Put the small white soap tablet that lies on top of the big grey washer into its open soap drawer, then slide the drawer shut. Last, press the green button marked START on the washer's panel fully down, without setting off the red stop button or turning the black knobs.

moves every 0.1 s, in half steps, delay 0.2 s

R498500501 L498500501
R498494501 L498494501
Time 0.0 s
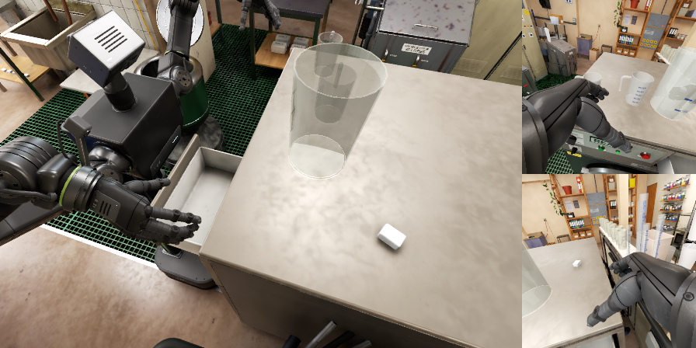C556 R468595302562566543562492422081t513490603i518589604m503590605r489590602l476588586e364610286 L501595438514566426402500482081t513510603i518411604m503411605r489410602l476412586e432610515

R498480501e500480500 L498480501e500480500
R498460501e500462500 L498460501e500462500
R498446501e500448500 L498446501e500448500
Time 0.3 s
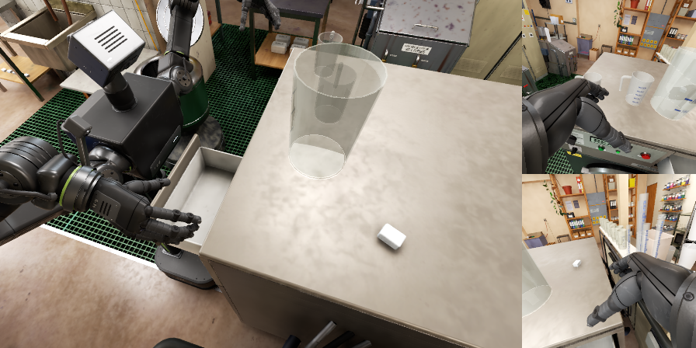C556 R468594302562566543562492422081t513490603i518589604m503590605r489590602l476588586e364609286 L501594438514566426402500482081t513510603i518411604m503411605r489410602l476412586e432609514

R496444502e500446500 L496444502e500446500
R496452502e499452498 L496452502e501452502
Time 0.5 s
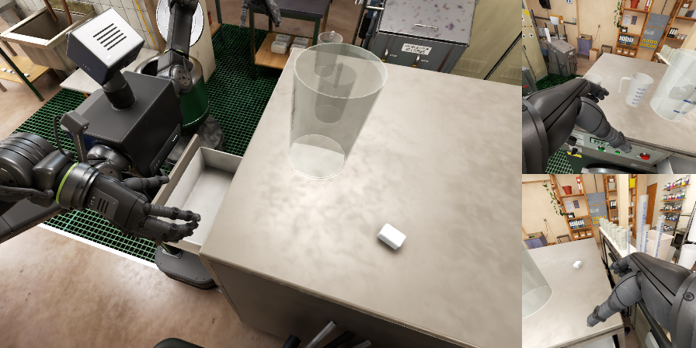C556 R468591302562566543562492422081t513490603i518589604m503590605r489590602l476588586e364605286 L501590438514566426402500482081t513510603i518411604m503411605r489410602l476412586e432605514

R498468501 L498470501
L498486501
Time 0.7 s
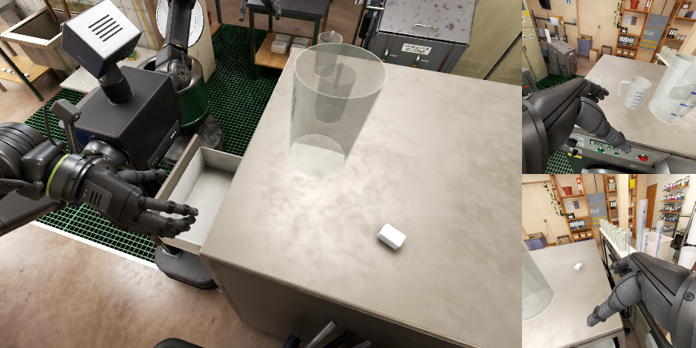C556 R468586302562566543562492422081t513490603i518589604m503590605r489590602l476588586e364600286 L501586438514566426402500482081t513510603i518411604m503411605r489410602l476412586e432601514

hold
R498498501
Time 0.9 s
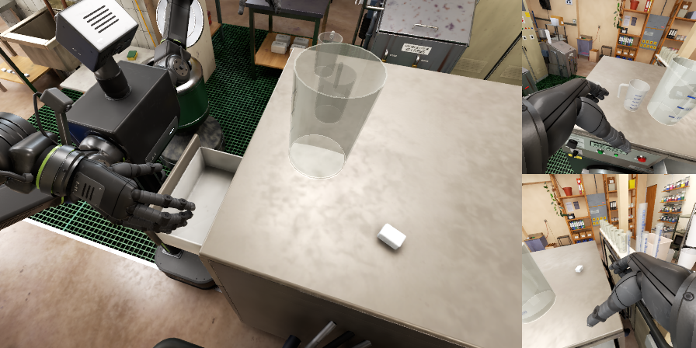C556 R467583302562566543562492422081t513490603i518589604m503590605r489590602l476588586e364599286 L500583438514566426402500482081t513510603i518411604m503411605r489410602l476412586e432599515

hold
hold
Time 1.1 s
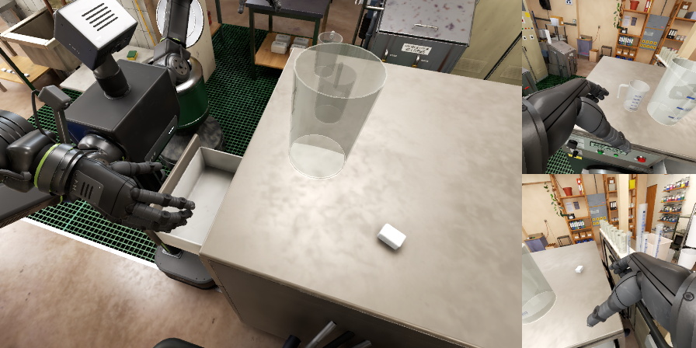C556 R468583302562566543562492422081t513490603i518589604m503590605r489590602l476588586e364599286 L501583438514566426402500482081t513510603i518411604m503411605r489410602l476412586e432599514

hold
Rr500496501
Ri501500500m501500500r500476499l501487505
Ri502500500r501449481l504461502
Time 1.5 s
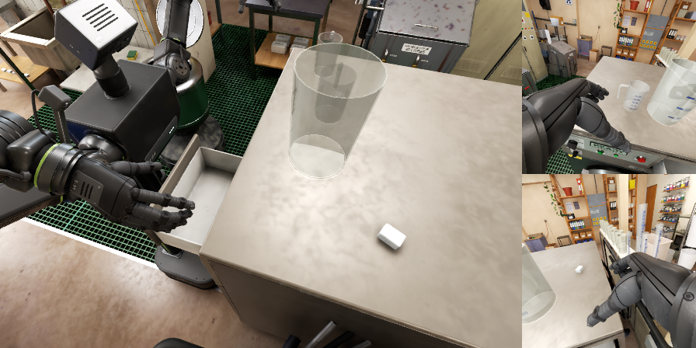C556 R468583302562566543562492422081t513490603i518589604m503590605r489589602l476588586e364599286 L501583438514566426402500482081t513510603i518411604m503411605r489410602l476412586e432599514

Rm502500500r502450459l506447481
Rr503470456l504460462
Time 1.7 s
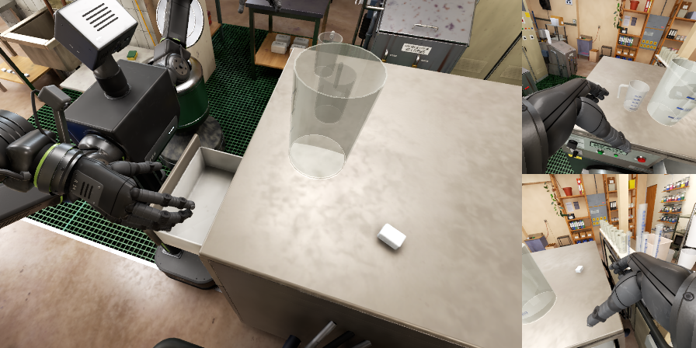C556 R468583302562566543562492422081t513490603i519589604m504590605r488563600l478572591e364599286 L501583438514566426402500482081t513510603i518411604m503411605r489410602l476412586e432599514

Rl503483464
Rl501498482
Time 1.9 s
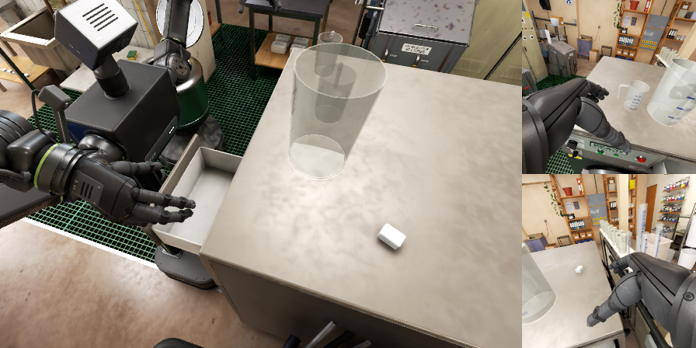C556 R468583302562566543562492422081t513490603i520589604m505590605r492534567l482534571e364599286 L501583438514566426402500482081t513510603i518411604m503411605r489410602l476412586e432599514

Rr500501497l500500494
R497500495499498498500t500504501i500493501m500496500l501500497
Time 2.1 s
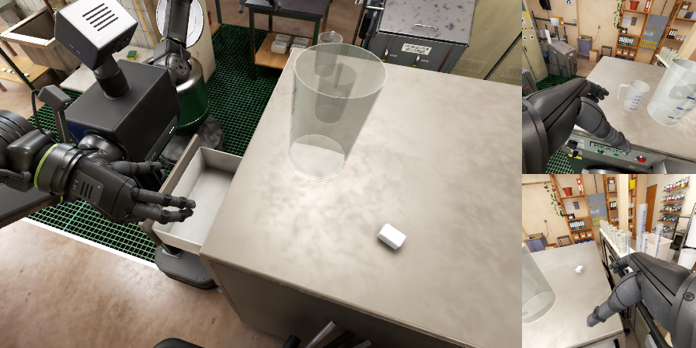C556 R468583302562566543562492422081t513489603i520589604m505590605r491533557l482532553e364599286 L501583438514566426402500482081t513510603i518411604m503411605r489410602l476412586e432599514

R497504479496490495500t500505501i500492501m500495500r500500499
R494508461491480491500t500504501m500495500
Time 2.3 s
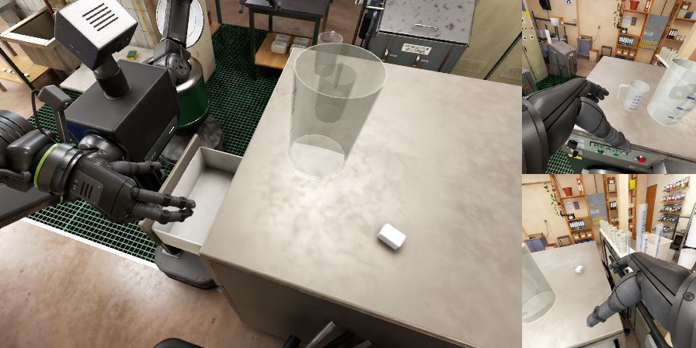C556 R468583302562566543562492422081t513490603i520587605m505589605r491534556l482532551e364599286 L501583438514566426402500482081t513510603i518411604m503411605r489410602l476412586e432599514

R491514440489472485500t500505500m500495500
R490522427486468480500t500508501i500497500
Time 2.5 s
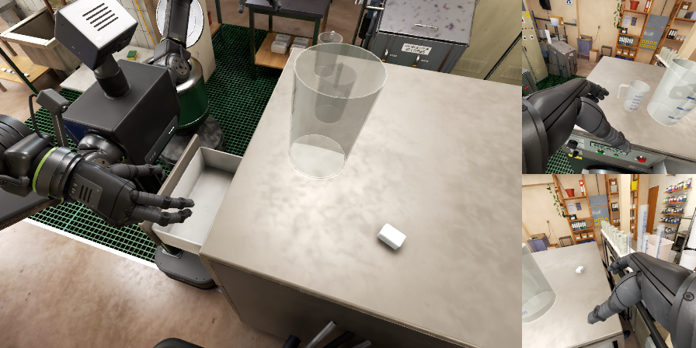C556 R467584300562565544565489425077t513494604i520581605m505585605r492534556l482532550e365603284 L501583439514566426402500482081t513510603i518411604m503411605r489410602l476412586e432599514

R488534419484468476500t500501500i501500500m500499500
R491546420483470475500t499500500i500501500m500499500
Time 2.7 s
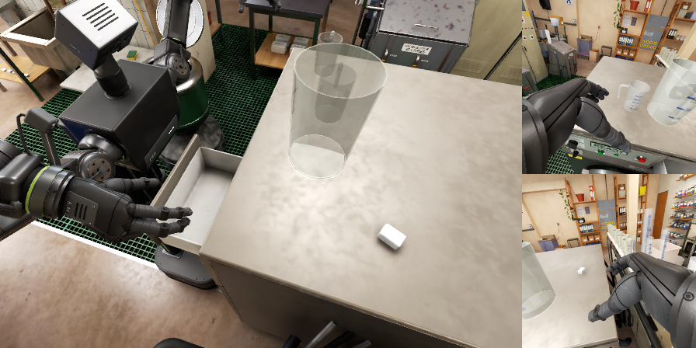C556 R466585294561564548571483432072t513497605i520580605m505582605r492534555l482532550e366611279 L501583439514566426402500482081t513510603i518411604m503411605r489410602l476412586e432599514

R500558422483470475500t500498500
R515568429485472474500
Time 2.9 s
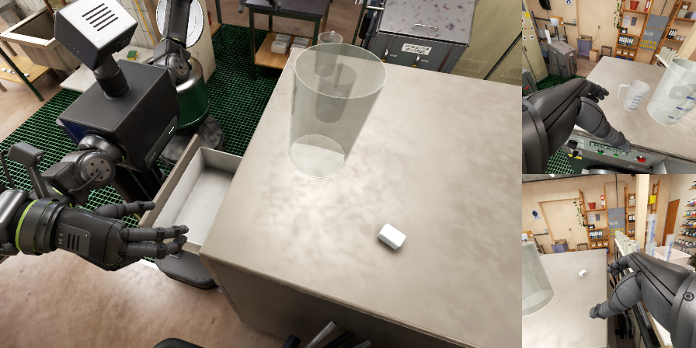C556 R465589287561561550576474440071t513498605i520580605m505582605r492534555l482532550e370624275 L500583438514566426402500482081t513510603i518411604m503411605r489410602l476412586e432599514

R530574433487476473500
R545574436488480475500 L499500503
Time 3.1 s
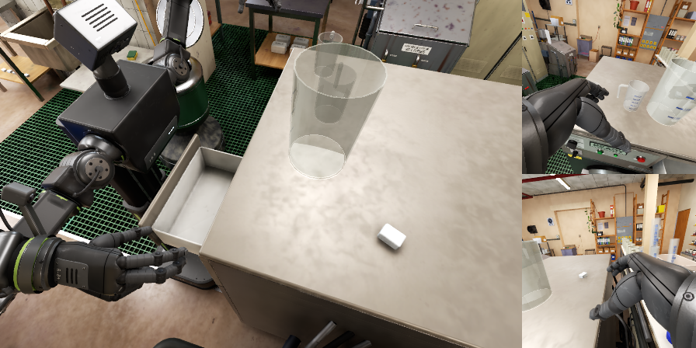C556 R466594280561559553578466448072t512497605i520581605m505582605r492534555l482532550e376637272 L500583438514566426402500482081t513510603i518411604m503411605r489410602l476412586e432599514

R560568440490482478500
R569554445490486483500
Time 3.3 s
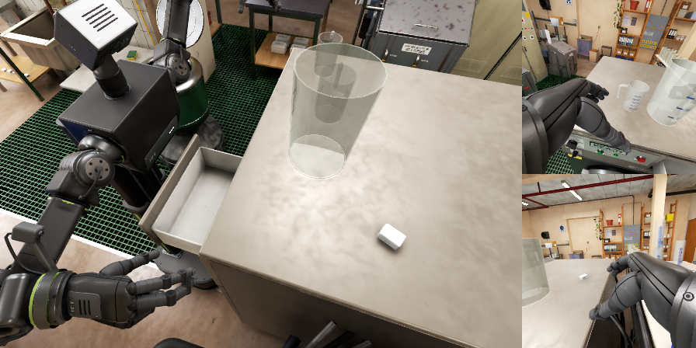C556 R470600275562556555578458454072t513497605i520581605m505582605r492534555l482532550e382647272 L501583438514566426402500482081t513510603i518411604m503411605r489410602l476412586e432599514

R574536456491492486500
R577518466492498493500
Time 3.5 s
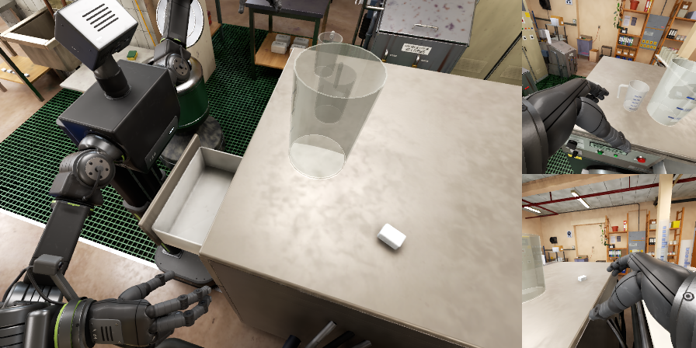C556 R476605270562554557578452460072t513497605i520581605m505582605r492534555l482532550e386651272 L501583438514566426402500482081t513510603i518411604m503411605r489410602l476412586e432599514

R579500475492504497500
R584488480493506503500
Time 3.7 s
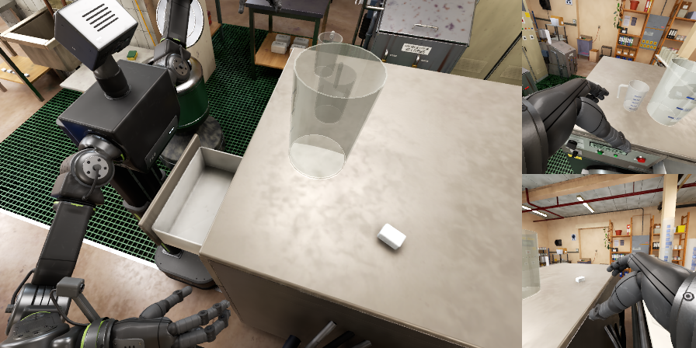C556 R482608266563553557577449462072t513497605i520581605m505582605r492534555l482532550e390651272 L501583438514566426402500482081t513510603i518411604m503411605r489410602l476412586e432599514

R591478485494510505500
R599470490495512509500
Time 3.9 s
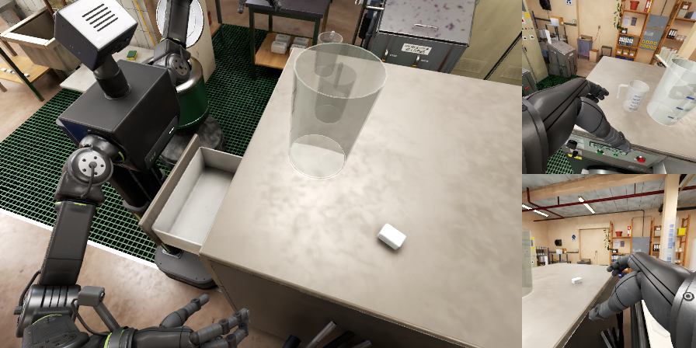C556 R489608264563555555577449463072t513497605i520581605m505582605r492534555l482532550e397649272 L500583438514566426402501482081t513510603i518411604m503411605r489410602l476412586e432599514

R609464496494516512500
R614458503493518514500
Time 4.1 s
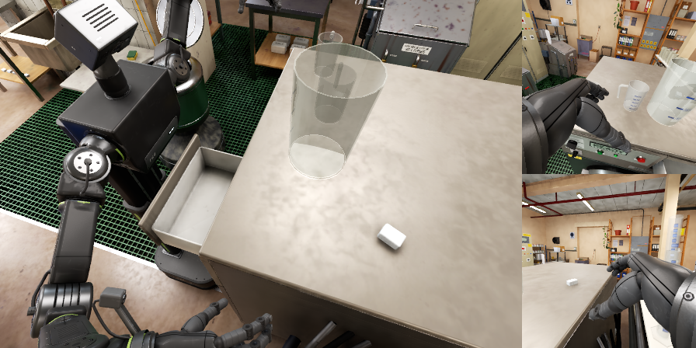C556 R498606263563557553578450462072t513497605i520581605m505582605r492534555l482532550e406646272 L501583438514566426402500482081t513510603i518411604m503411605r489410602l476412586e432599514

R613458510494520516500
R610464516495520518500
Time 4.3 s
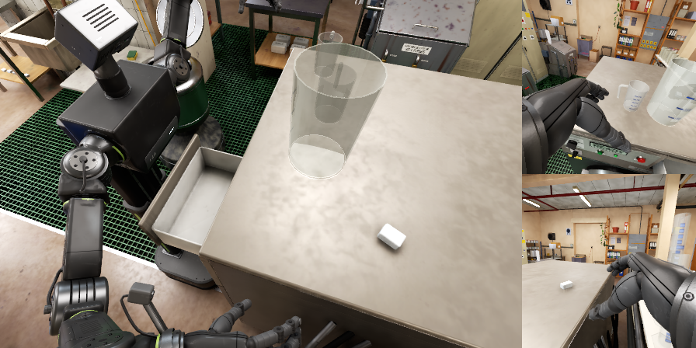C556 R508603262562560549578453459072t513497605i520581605m505582605r492534555l482532550e416642274 L501583438514566426402500482081t513510603i518411604m503411605r489410602l476412586e432599514

R606470522495522518500
R603478530495520518500
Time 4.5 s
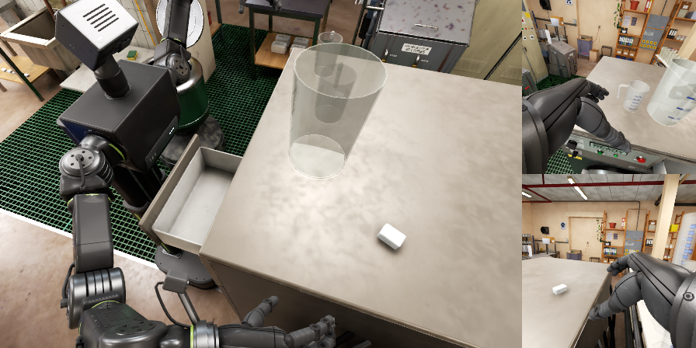C556 R517600263561564546578456456072t513497605i520581605m505582605r492534555l482532550e425635277 L501583438514566426402500482081t513510603i518411604m503411605r489410602l476412586e432599514

R599488539496520520500
R594498548497520521500
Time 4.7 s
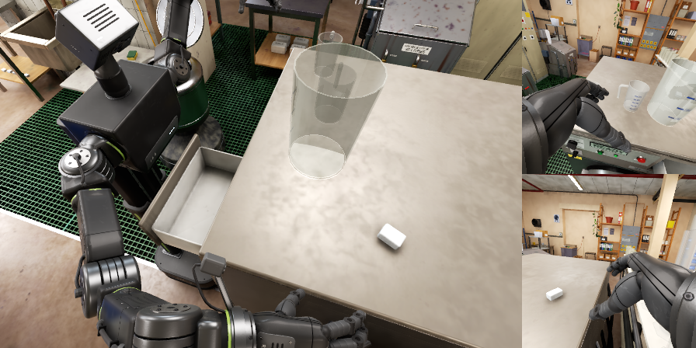C556 R527599265560568542579460453072t513497605i520581605m505582605r492534555l482532550e433630282 L501583438514566426402500482081t513510603i518411604m503411605r489410602l476412586e432599515

R588510558498520523500
R583520567498520523500
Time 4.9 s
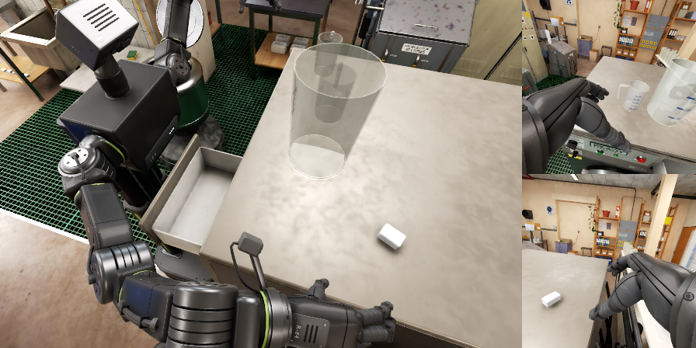C556 R535599269557572538579465449072t513497605i520581605m505582605r492534555l482532550e439624287 L501583438514566426402500482081t513510603i518411604m503411605r489410602l476412586e432599515

R577532574500520522500
R573540578499520521500
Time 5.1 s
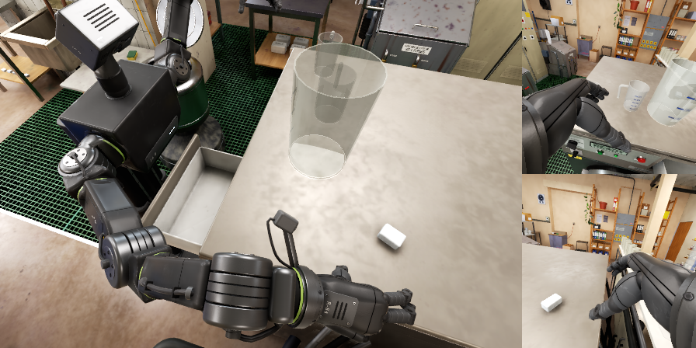C556 R543601274554577535578470446072t513497605i520581605m505582605r492534555l482532550e445620293 L501583438514566426402500482081t513510603i518411604m503411605r489410602l476412586e432599515

R566548582499518521500
R561554582499518521500
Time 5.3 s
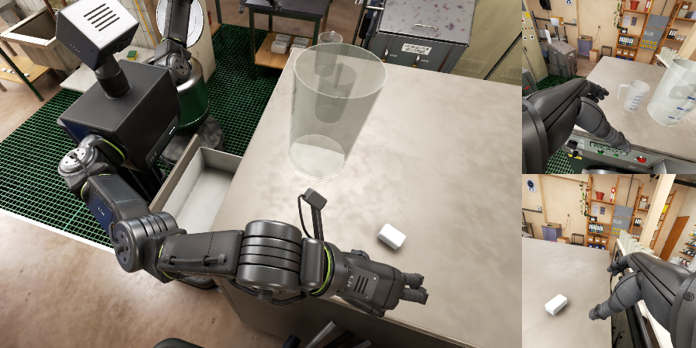C556 R549604281551580532577475442072t513497605i520581605m505582605r492534555l482532550e449618298 L501583438514566426402500482081t513510603i518411604m503411605r489410602l476412586e432599515

R555558582501516520500
R549558579501516517500
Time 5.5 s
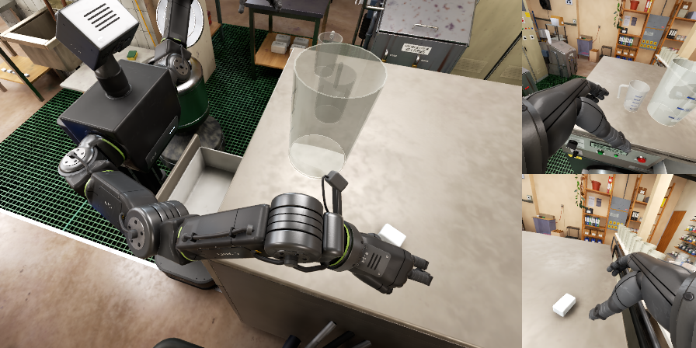C556 R555609288547583530576479438072t513497605i520581605m505582605r492534555l482532550e454617304 L501583438514566426402500482081t513510603i518411604m503411605r489410602l476412586e432599515

R540552570501514515500
R529542555499510512500
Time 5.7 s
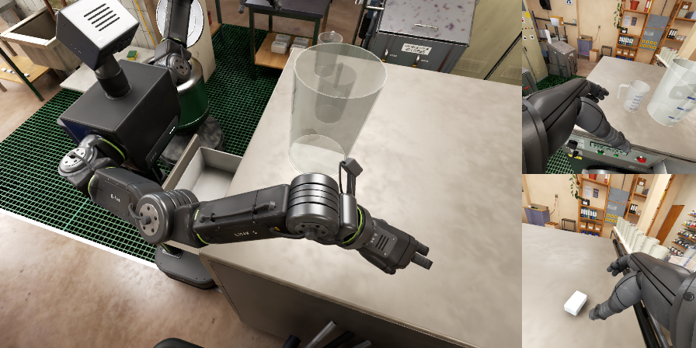C556 R559614294544586528574484434072t513497605i520581605m505582605r492534555l482532550e457617310 L501583438514566426402500482081t513510603i518411604m503411605r489410602l476412586e432599515

R516524532
hold
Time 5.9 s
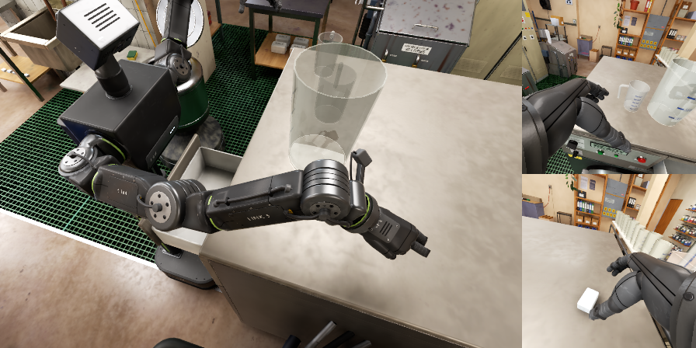C556 R563618300541587526572487432072t513497605i520581605m505582605r492534555l482532550e460616315 L501583439514566426402500482081t513510603i518411604m503411605r489410602l476412586e432599515

R496502500
hold
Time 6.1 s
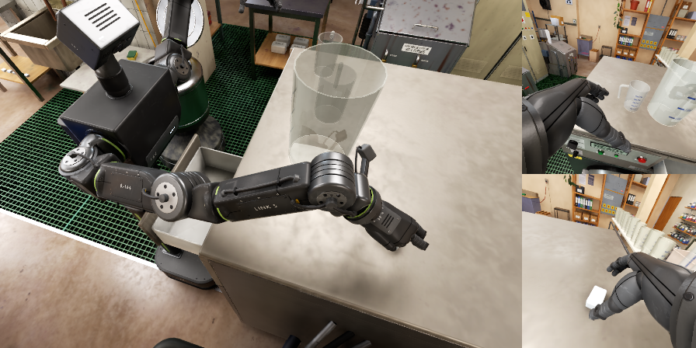C556 R564619302540588526571487431072t513497605i520581605m505582605r492534555l482532550e461615318 L501583439514566426402500482081t513510603i518411604m503411605r489410602l476412586e432599515

hold
R504518498i500498500m500498500
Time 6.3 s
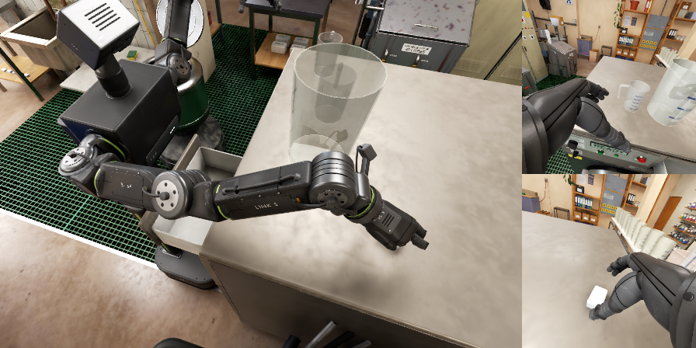C556 R564619302540588526571487431072t513497605i520581605m505582605r492534555l482532550e461616318 L501583439514566426402500482081t513510603i518411604m503411605r489410602l476412586e432599515

R512534501501502502500t500504500i500495500m500495500
R514548502m500495500
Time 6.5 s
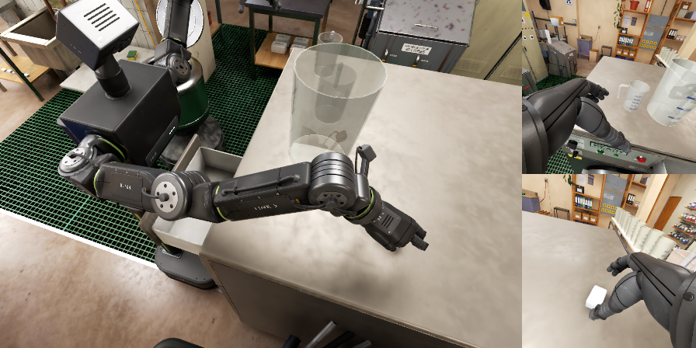C556 R564620301540588526571487431072t513497605i520581605m505581605r492534555l482532550e461616318 L501583438514566426402500482081t513510603i518411604m503411605r489410602l476412586e432599515

R511548499i500495500m500495500
R504546498t500503500i500496500m500496500
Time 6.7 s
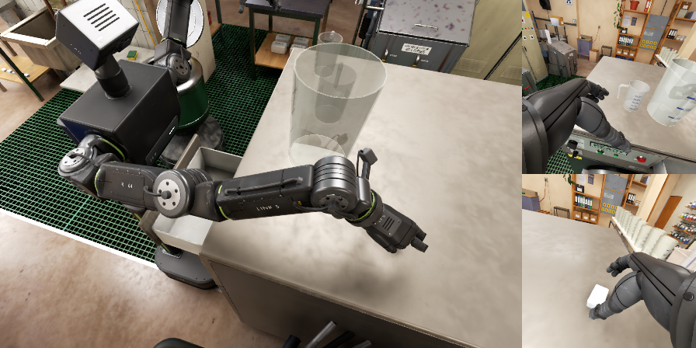C556 R566624302540588526571488431065t513500605i520577605m505578605r492534555l482532550e462616320 L501583438514566426402500482081t513510603i518411604m503411605r489410602l476412586e432599515

R500540496t500503500
R496534497t500503500
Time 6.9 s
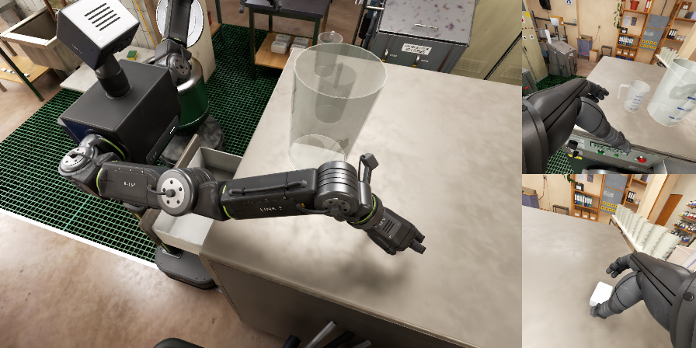C556 R567628302540588526571488431061t513501605i520575605m505575605r492534555l482532550e463618320 L501583439514566426402500482081t513510603i518411604m503411605r489410602l476412586e432599515

R495526498t500499500
R494518501t500508500i500495500m500495499r500500499l500501499
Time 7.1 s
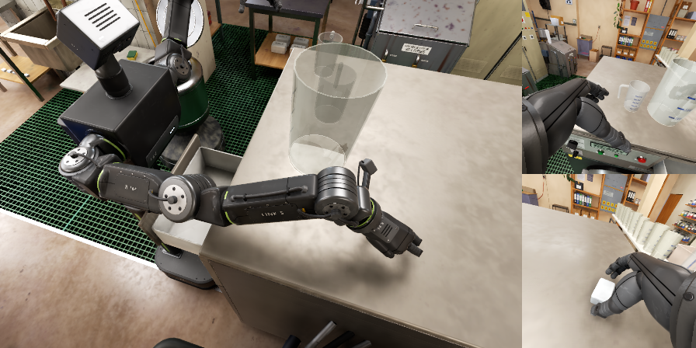C556 R567631301540588525571488430058t513503605i520574605m505574605r492534555l482532550e462622318 L501583438514566426402500482081t513510603i518411604m503411605r489410602l476412586e432599515

Rt500501500i501500500m500499500r500501500l500501500
Rt500506500i500497500m500497500
